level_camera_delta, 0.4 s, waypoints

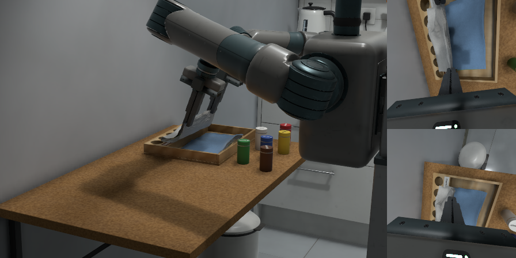R 70 497 2140, -31 94 15, 85 34 -39, 2. L -9 500 1969, -31 94 14, 86 34 -39, 2. Base. Camera 1365, 0 26 97, 100 -1 0

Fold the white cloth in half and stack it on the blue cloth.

R537523484502500506498 L537523483502500506501
